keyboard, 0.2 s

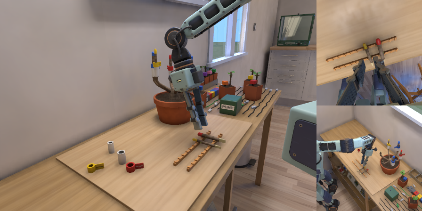R 129 279 614, 25 94 -22, 66 -1 75, 25. Camera 376, -1 33 94, 100 4 0

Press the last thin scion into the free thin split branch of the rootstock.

> d7 f16 s7 k1 q3 l1
